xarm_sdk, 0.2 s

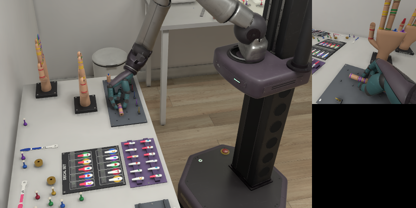R 521 -136 781, 13 53 -84, 97 -24 0, 8, tips 16 30 125, 15 63 126, 6 43 74, -10 40 66, -22 39 60. Base. Camera 922 966 1629, -37 -72 -58, -90 44 1
arm.set_servo_cartesian([521.3, -135.6, 780.7, -179.9, -33.0, 76.2])
arm.set_gripper_position(69)
arm.move_thumb(15.7, 30.2, 124.7)
arm.move_index(15.4, 62.6, 125.8)
arm.move_middle(6.4, 43.4, 74.1)
arm.move_ring(-9.8, 40.1, 66.0)
arm.move_little(-21.6, 38.8, 59.7)
base.move(0.0, 0.0, 0.0)

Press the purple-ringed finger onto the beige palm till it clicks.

arm.set_servo_cartesian([521.3, -135.4, 779.7, -179.9, -33.0, 76.2])
arm.set_gripper_position(0)
arm.move_thumb(14.6, 35.7, 124.5)
arm.move_index(15.4, 57.3, 125.6)
arm.move_ring(-9.9, 40.1, 66.0)
arm.move_little(-21.4, 38.8, 59.8)
